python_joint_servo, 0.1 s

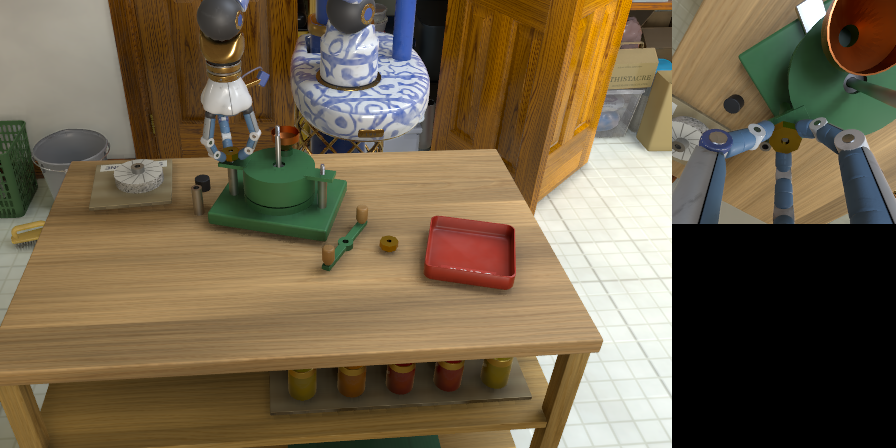R joints 47 34 22 88 -14 61 -36, 492 -266 125, 0 -1 -100, 97 25 0, 25, tips 0 -20 147, 19 11 147, -18 10 146. Torso joints 523. Base. Camera 1601 -175 761, -80 8 -59, 8 100 2
arm.servo_j([0.818, 0.590, 0.386, 1.542, -0.251, 1.058, -0.623])
arm.gripper.move(0.025)
arm.move_thumb(0.000, -0.020, 0.147)
arm.move_index(0.019, 0.011, 0.147)
arm.move_middle(-0.018, 0.010, 0.146)
torso.move(0.523)
base.move(0.000, 0.000, 0.000)

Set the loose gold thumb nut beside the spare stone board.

arm.servo_j([0.887, 0.614, 0.493, 1.534, -0.322, 1.080, -1.090])
arm.gripper.move(0.011)
arm.move_thumb(0.000, 0.003, 0.135)
arm.move_index(-0.008, -0.006, 0.130)
arm.move_middle(0.008, -0.001, 0.131)
